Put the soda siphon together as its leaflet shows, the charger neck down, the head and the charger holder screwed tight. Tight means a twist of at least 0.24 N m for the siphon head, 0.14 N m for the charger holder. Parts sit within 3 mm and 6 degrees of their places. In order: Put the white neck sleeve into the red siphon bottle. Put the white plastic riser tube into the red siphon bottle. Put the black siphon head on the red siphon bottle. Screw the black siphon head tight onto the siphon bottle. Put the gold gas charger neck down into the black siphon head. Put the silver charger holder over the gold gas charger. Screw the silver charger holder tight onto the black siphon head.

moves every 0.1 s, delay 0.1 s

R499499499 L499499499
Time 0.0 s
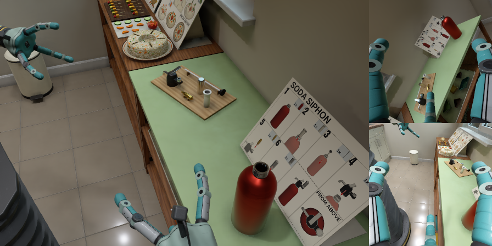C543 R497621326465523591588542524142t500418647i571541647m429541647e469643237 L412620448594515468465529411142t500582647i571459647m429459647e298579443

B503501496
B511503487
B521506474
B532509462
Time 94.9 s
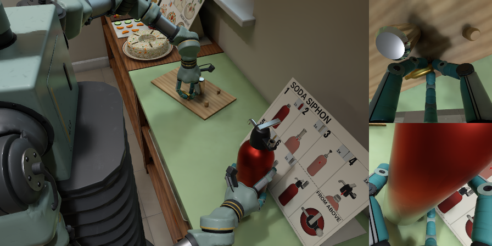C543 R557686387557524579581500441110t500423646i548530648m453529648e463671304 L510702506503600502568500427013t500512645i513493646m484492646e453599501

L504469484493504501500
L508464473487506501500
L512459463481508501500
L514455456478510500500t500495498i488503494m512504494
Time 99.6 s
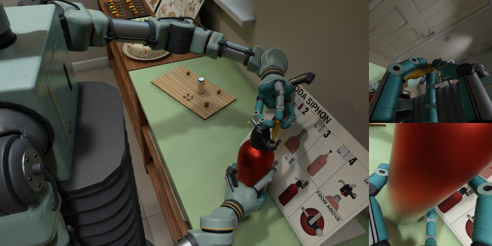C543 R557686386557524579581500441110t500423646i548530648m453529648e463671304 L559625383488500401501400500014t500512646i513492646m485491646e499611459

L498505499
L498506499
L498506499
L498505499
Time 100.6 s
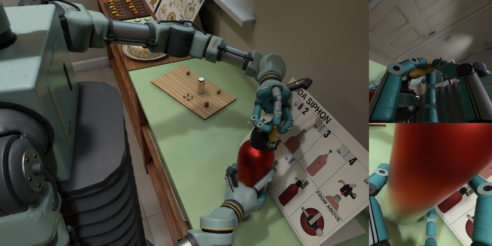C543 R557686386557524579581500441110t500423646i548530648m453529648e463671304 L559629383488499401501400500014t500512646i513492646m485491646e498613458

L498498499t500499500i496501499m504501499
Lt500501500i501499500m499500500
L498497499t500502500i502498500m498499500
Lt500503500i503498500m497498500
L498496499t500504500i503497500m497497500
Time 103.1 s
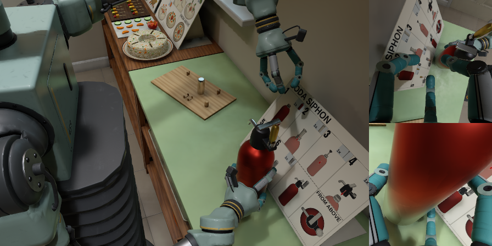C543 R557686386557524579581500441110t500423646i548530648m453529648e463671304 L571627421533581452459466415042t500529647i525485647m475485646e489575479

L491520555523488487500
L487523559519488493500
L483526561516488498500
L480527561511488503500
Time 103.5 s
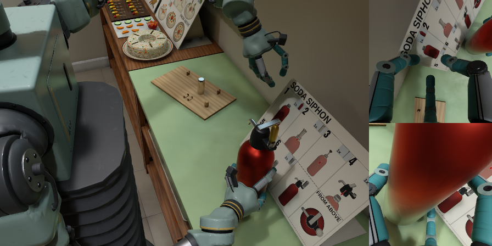C543 R557686387557524579581500441110t500423646i548530648m453529648e463671304 L568635442549585481469496405042t500529647i525485647m475485646e480570487

L477527560508489507500
L474528559505490511500
L472528558502491513500
L470529556500492515500
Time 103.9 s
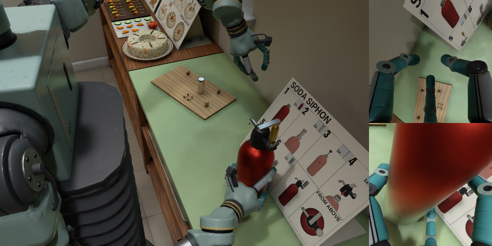C543 R557686387557525579581500441110t500423646i548530648m453529648e463671304 L560645464543590495482503402042t500529647i525485647m475485646e472572493

L469529555500493517500
L467529553499494517500
L465528552499495517500
L463529551499496517500
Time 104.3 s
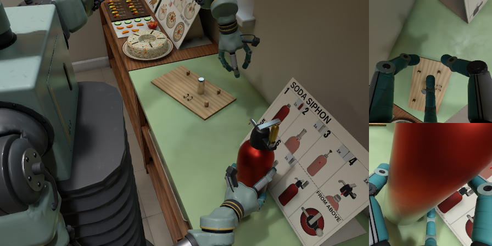C543 R557686387557524579581500441110t500423646i548530648m453529648e463671304 L549656484525597497490499400042t500529647i525485647m475485646e468576496

L462529550500497516500
L461530549502498514500
L460530547503499512500
L461528542503499508500e496512503
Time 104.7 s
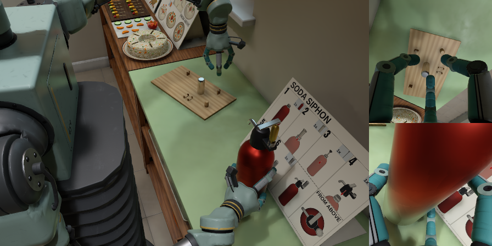C543 R557686387557525579581500441110t500423646i548530648m453529648e463671304 L535668502507600497494498400042t500529647i525485647m475485646e466580497

L464525537503499505500e492511504
L472519527
L479514518501500501500
L489507509
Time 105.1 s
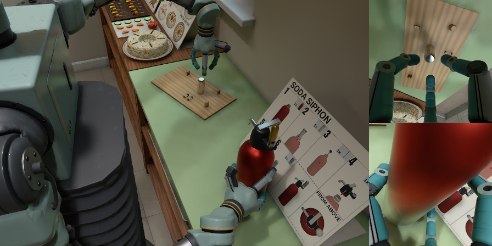C543 R557686387557524579581500441110t500423646i548530648m453529648e463671304 L523677515500600500495500400042t500529647i525485647m475485646e463584499

L495502503
hold
hold
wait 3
L499497498
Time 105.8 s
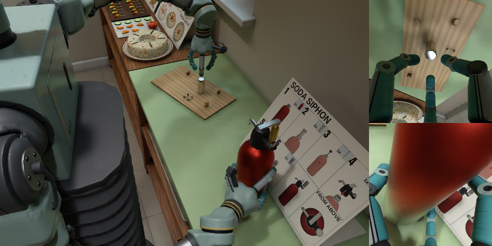C543 R557686387557524579581500441110t500423646i548530648m453529648e463671304 L522678517500600500495500400042t500529647i525485647m475485646e461586499

L500497498
hold
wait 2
L499507498
L499517498
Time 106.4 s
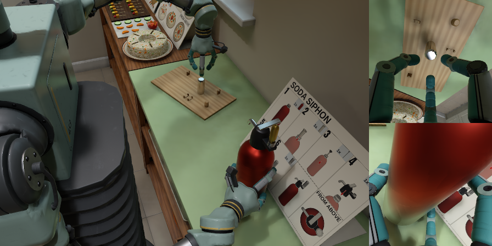C543 R557686387557524579581500441110t500423646i548530648m453529648e463671304 L522678516500600500495500400042t500529647i525485647m475485646e461585499

L499525498
L499527498
L499523498
L499518499
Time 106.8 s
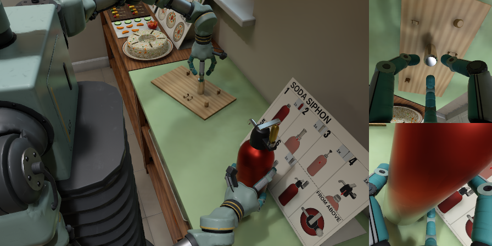C543 R557686387557524579581500441110t500423646i548530648m453529648e463671304 L522686516500600500495500400042t500529647i525485647m475485646e464590498

L499513499
L499510499
L499506499
hold
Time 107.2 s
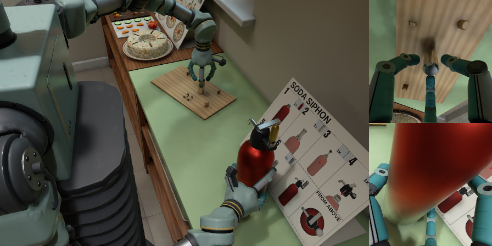C543 R557686387557525579581500441110t500423646i548530648m453529648e463671304 L522692516500600500495500400042t500529647i525485647m475485646e466595496

hold
Lt500495500i497502500m503502500
Lt500494500i496503500m504502500
Lt500494500m504502500
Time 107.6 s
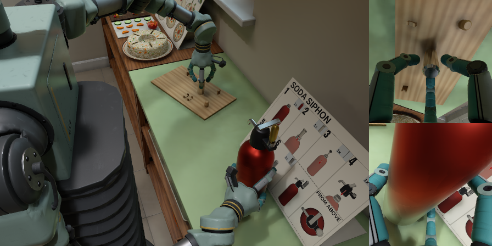C543 R557686387557524579581500441110t500423646i548530648m453529648e463671304 L522693516500600500495500400041t500528647i525485647m475486646e466595496

Lt500494500i496503500m504502500
Lt500494500i496502500m504502500
Lt500494500i496502500m504502500
Lt500494500i496502500m504503500
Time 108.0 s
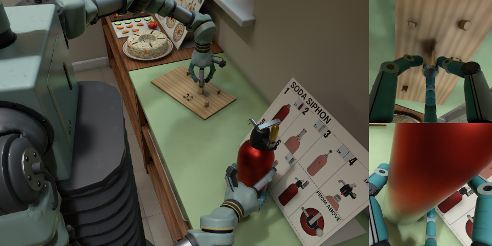C543 R557686387557524579581500441110t500423646i548530648m453529648e463671304 L522693516500600500495500400028t500520647i520489647m480488647e466595496

Lt500500499i495503500m500501500
Lt500494497i494504497m506504497
Lt500489495i488507494m512507494
Li489506494m513507494
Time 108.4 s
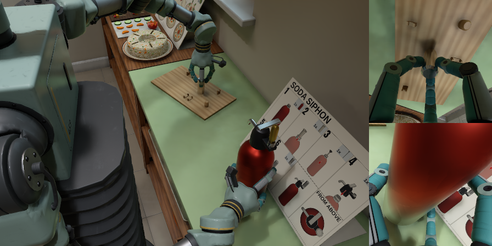C543 R557686387557524579581500441110t500423646i548530648m453529648e463671304 L522693516500600500495500400025t500519647i518490647m481489647e466595496

hold
Li490507494
hold
hold
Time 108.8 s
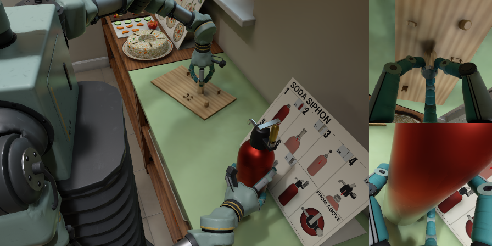C543 R557686387557525579581500441110t500423646i548530648m453529648e463671304 L522693516500600500495500400023t500517647i517490647m482489647e466595496

L499488498
L499479498
L503472496500498500500
L508470493500494500500
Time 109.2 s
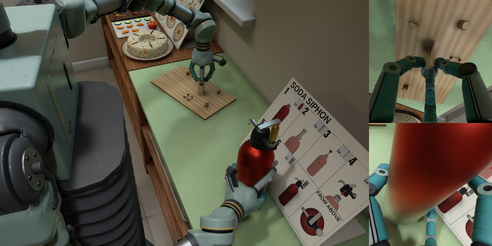C543 R557686387557525579581500441110t500423646i548530648m453529648e463671304 L522691516500600500495500400023t500517647i517490646m482489647e465593497

L519468485500483500500
L529465477500471500500
L537463468500462500500
L539461463500458500500t500490495i488506494m512509493
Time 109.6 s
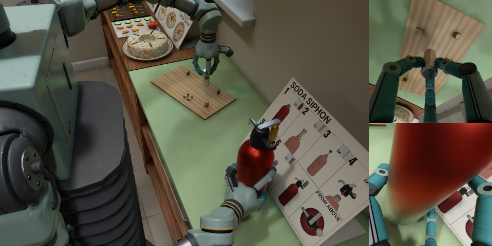C543 R557686387557524579581500441110t500423646i548530648m453529648e463671304 L528680512501600500512500401023t500517647i517490646m482489647e467588496

L539460459500456500500t500489495i487507494m514510493
L537460457500456500500t500487494i485508493m515510492
L535460455500456500500i485509492m516510491
L533460453500456500500
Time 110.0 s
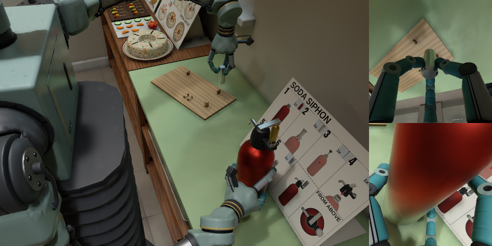C543 R557686387557525579581500441110t500423646i548530648m453529648e463671304 L542667499501600500560500420022t500517647i517490646m482489646e476581491

L531460451500456500500
L529461449500456500500
L526462447500456500500e528479470
L524462446500456500500
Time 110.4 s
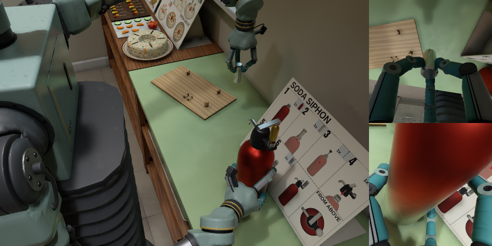C543 R557686387557525579581500441110t500423646i548530648m453529648e463671304 L554654483500600500592500462022t500517647i517490646m482489646e485574483

L521463445500456500500
L519464444500456500500
L516465442500456500500
L514465441500456500500
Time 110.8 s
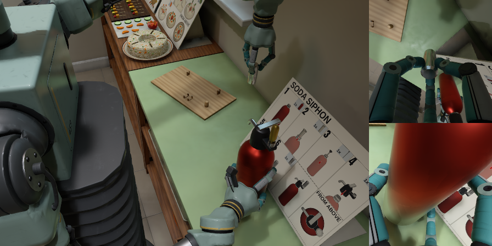C543 R557686387557524579581500441110t500423646i548530648m453529648e463671304 L562641464500600500599500514022t500517647i517490646m482489646e493566473

L511466440500457500500
L509467439500457500500
L506468438499457500500
L504468437499456500500
